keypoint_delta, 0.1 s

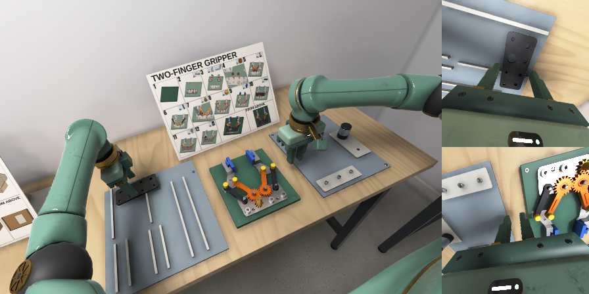R 167 484 403, -1 100 -1, -92 -1 -39, 20. L -326 513 366, 10 99 4, -39 0 92, 64. Base. Camera 556, -7 72 69, 99 10 0

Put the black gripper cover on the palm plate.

R559510495513499502494500494 L500500500500500500500500500 B500500500
